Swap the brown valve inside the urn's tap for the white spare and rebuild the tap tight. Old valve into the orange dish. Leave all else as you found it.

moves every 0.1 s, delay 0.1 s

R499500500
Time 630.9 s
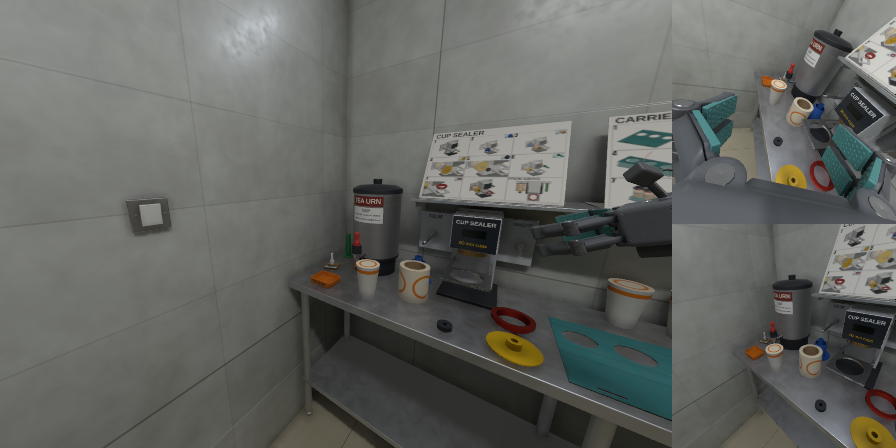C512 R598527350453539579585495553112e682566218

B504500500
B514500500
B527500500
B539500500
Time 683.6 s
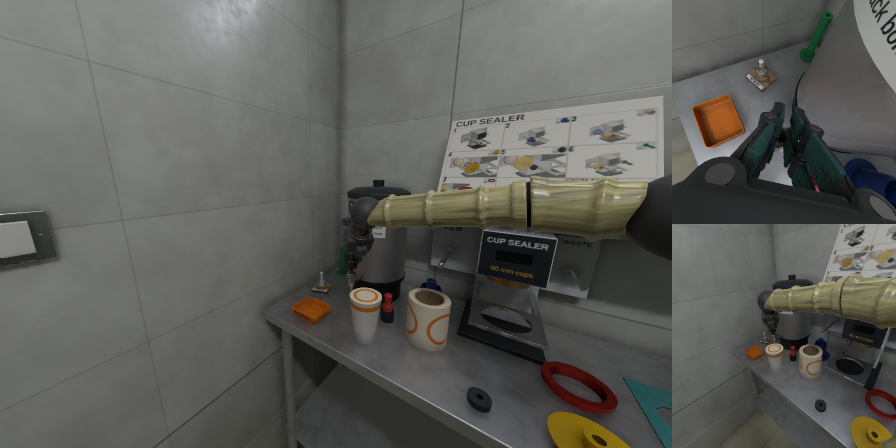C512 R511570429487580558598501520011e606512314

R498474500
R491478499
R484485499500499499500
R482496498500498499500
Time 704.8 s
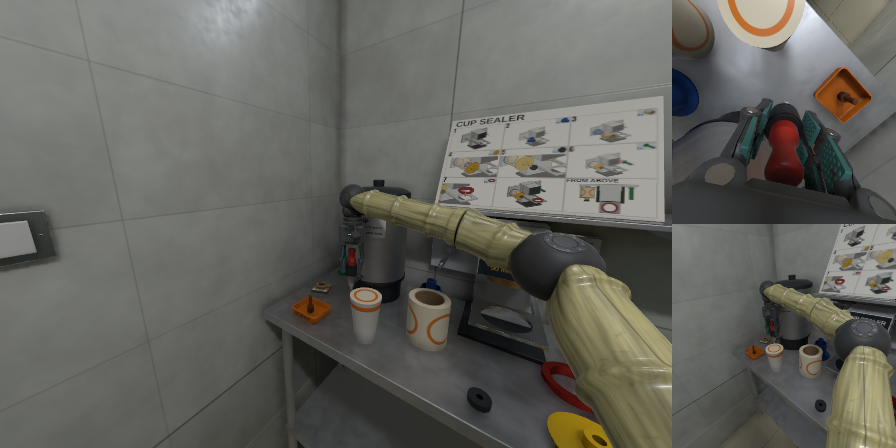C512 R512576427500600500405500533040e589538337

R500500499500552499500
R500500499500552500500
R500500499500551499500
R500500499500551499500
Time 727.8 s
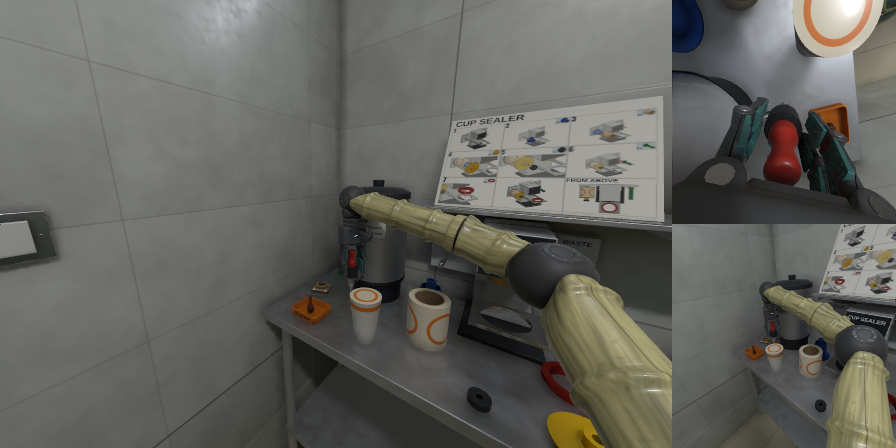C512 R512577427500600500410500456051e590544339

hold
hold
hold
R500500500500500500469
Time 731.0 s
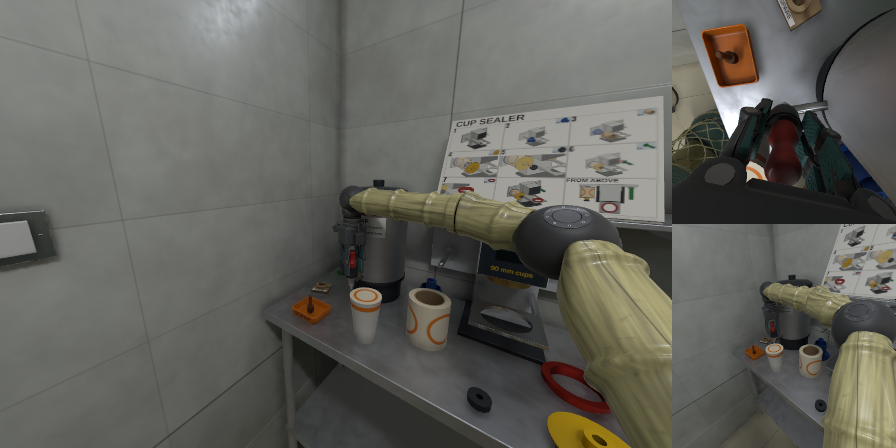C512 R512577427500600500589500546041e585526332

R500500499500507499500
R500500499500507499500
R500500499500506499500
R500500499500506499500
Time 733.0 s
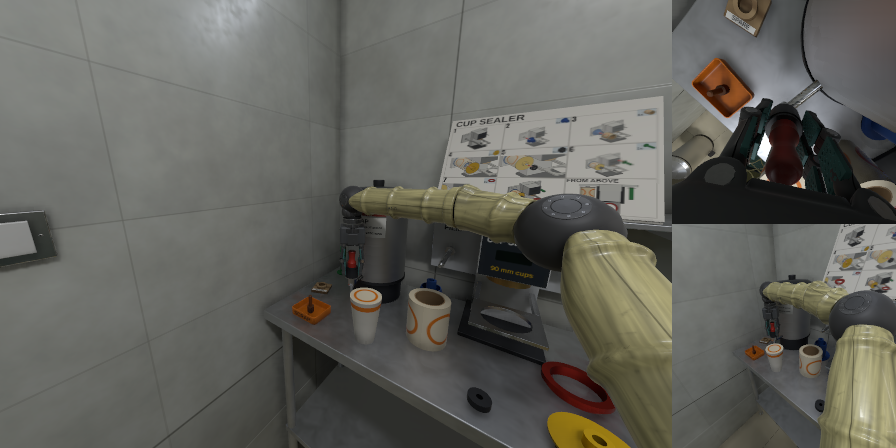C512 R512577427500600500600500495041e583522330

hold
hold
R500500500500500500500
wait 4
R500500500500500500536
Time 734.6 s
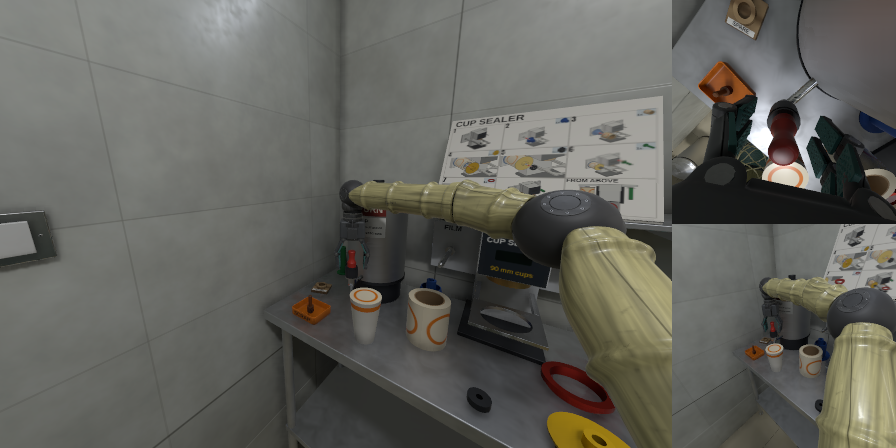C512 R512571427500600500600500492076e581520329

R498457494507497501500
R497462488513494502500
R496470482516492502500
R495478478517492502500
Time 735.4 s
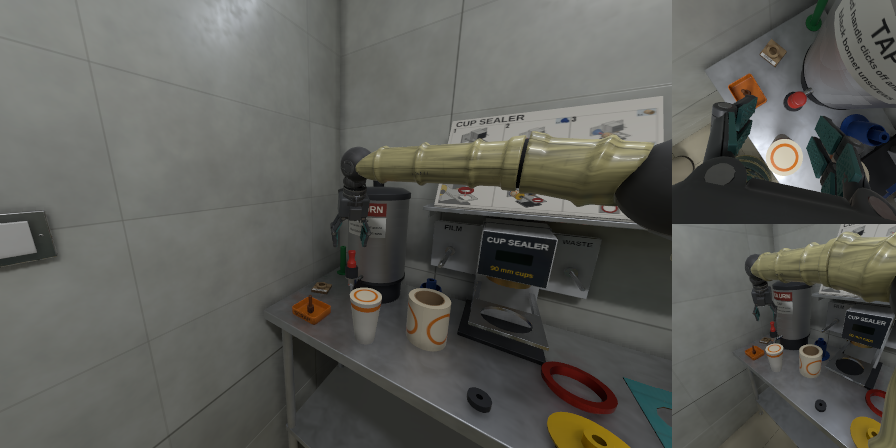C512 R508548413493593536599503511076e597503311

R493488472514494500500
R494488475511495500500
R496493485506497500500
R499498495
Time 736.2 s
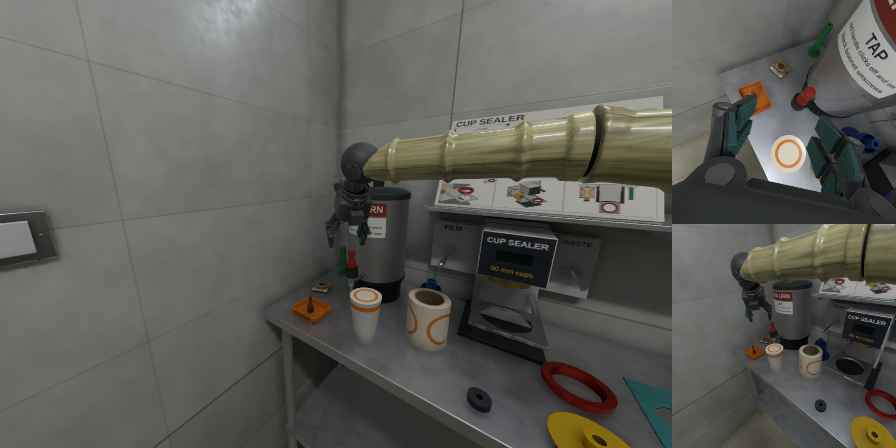C512 R505543402489584553598500520076e607497298

hold
hold
hold
hold
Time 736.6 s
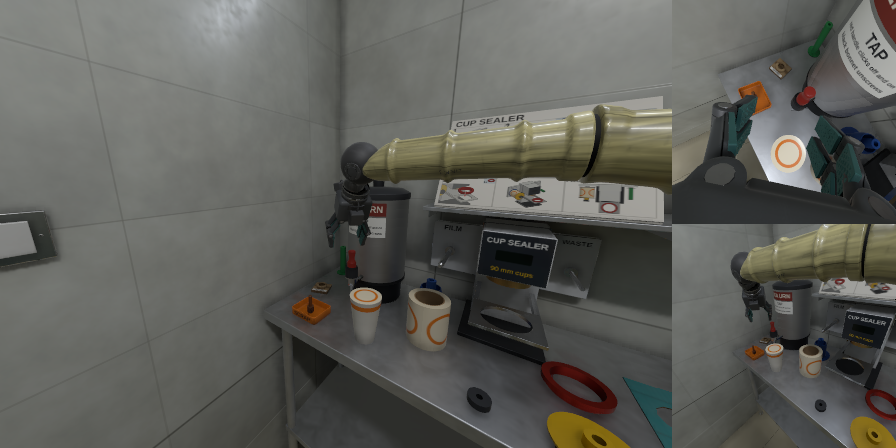C512 R505543402489584553598500520076e607497298

hold
hold
hold
hold
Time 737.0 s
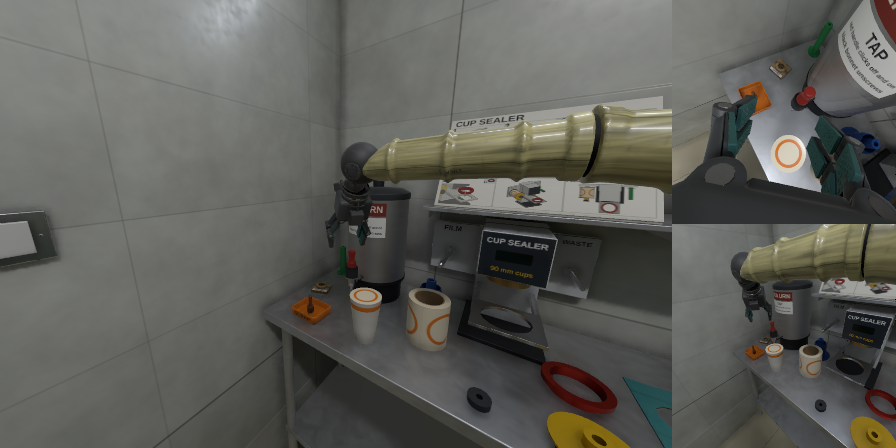C512 R505543402489584553598500520076e607497298

done
